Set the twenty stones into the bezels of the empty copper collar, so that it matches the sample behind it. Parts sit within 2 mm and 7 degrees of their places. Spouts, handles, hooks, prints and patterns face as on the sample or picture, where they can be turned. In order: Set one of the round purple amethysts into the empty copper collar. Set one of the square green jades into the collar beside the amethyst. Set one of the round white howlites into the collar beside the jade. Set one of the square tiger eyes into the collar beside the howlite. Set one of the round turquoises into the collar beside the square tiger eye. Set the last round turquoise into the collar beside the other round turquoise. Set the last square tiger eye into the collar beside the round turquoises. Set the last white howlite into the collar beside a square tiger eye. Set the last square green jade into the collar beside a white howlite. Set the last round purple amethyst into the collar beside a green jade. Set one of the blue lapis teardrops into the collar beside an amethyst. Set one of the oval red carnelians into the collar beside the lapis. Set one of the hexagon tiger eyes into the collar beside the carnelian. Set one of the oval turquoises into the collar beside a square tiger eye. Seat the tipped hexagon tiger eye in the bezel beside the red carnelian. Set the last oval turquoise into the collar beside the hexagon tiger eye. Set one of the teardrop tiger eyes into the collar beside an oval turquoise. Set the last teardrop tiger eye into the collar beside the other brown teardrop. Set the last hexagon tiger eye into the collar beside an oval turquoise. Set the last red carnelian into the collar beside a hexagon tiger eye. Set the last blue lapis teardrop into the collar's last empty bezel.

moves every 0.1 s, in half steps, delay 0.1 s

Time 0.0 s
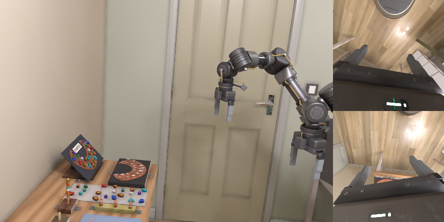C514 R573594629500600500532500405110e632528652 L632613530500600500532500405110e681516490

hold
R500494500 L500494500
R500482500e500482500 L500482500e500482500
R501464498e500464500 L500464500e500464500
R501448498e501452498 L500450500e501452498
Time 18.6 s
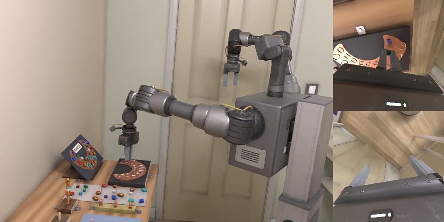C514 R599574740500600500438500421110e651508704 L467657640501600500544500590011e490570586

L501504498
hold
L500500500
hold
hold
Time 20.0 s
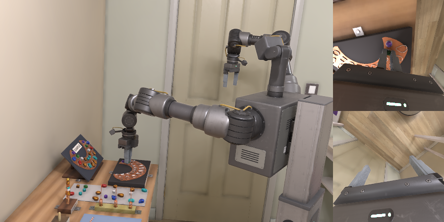C514 R599574740500600500438500421110e651508704 L467661640500600500544500590011e490573587

hold
L500502500500500500510
L500502500500500500504
L500500500
L500486500
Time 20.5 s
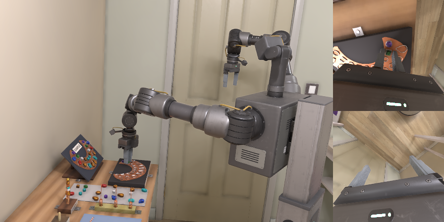C514 R599574740500600500438500421110e651508704 L467661640500600500544500590016e490573587

L501472494500500500508
L499470470500498500500
L496478440500496500500e470468434
L491486409500494500500e460464403
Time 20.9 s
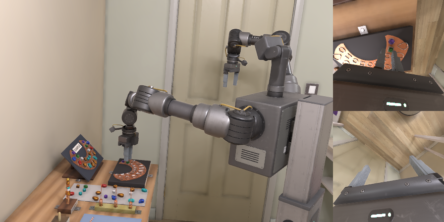C514 R600575740500600500438500421110e651508704 L467657637500600500543500590023e489570584

L489492386500492500500e458472384
L489496375500490500500e462482373
L488498377500490500500
L488500377501492498500
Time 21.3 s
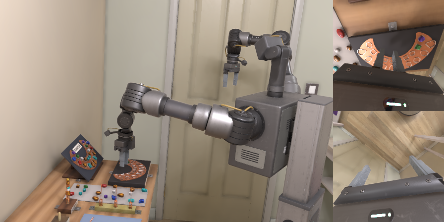C514 R599574740500600500438500421110e651508704 L465656615499600500538500592023e481565563

L488500377499492497500
L489504375498490499500
L490508378498490499500
L490516391500492500500
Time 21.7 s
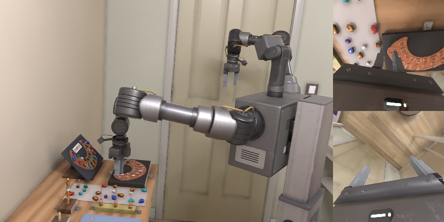C514 R599574740500600500438500421110e651508704 L462656590500600500532500595023e478565539

L492522410500494500500
L495528437
L496526462500498500500
L497518483
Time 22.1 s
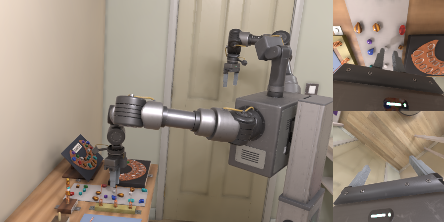C514 R599574740500600500438500421110e651508704 L461661574500600500529500596023e479568521

hold
L500502500
hold
hold
L500510500500498500500
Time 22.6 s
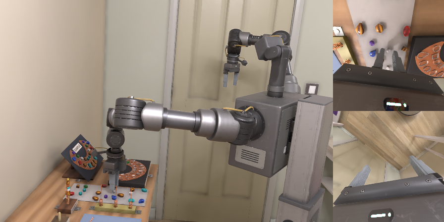C514 R599574740500600500438500421110e651508703 L461662573500600500529500596023e479569519

L500518500500496500500
L500520500
L500514500
L502510501e499498506
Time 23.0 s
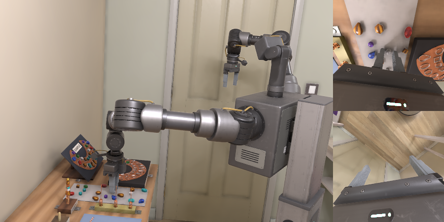C514 R599574740500600500438500421110e651508703 L461665573500600500527500596023e479571520

hold
hold
hold
L500500500500500500477
hold
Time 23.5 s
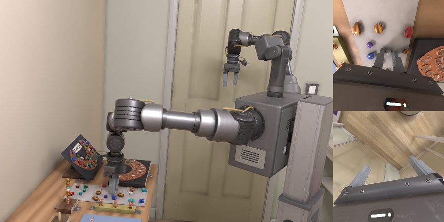C514 R599574740500600500438500421110e651508703 L461666573500600500527500596023e478570521

hold
hold
hold
hold
L500482500
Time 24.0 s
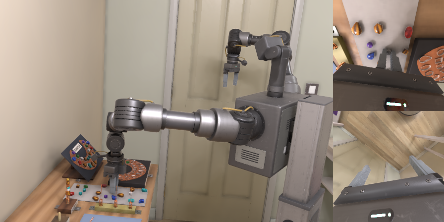C514 R599574740500600500438500421110e651508703 L461666573500600500527500596012e478571521

L501464503
L505450527
L511452554498498499500
L516460587498496499500
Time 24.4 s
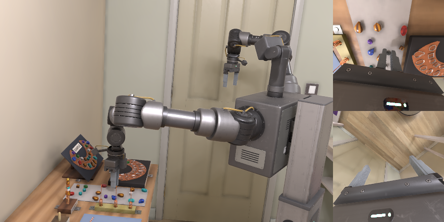C514 R599574740500600500438500421110e651508703 L461659576500600501527499596012e479568521

L518476606
L520488616500496500500
L521494617
L521496617502496501500e509498611
